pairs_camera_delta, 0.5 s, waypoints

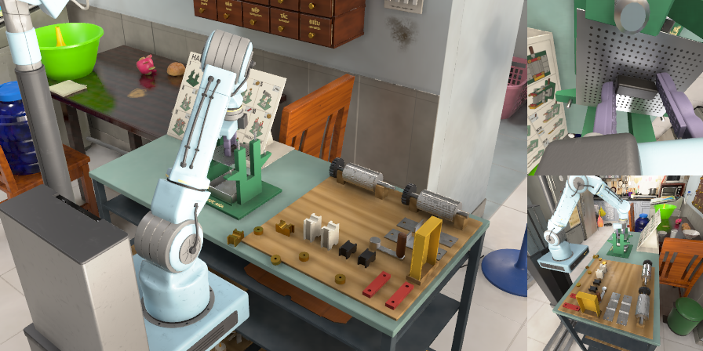R -88 -90 1700, 2 85 52, -26 51 -82, 41. Base. Camera 955, -3 -86 -52

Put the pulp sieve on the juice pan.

position x=+3 y=+33 z=+20 grip=-10
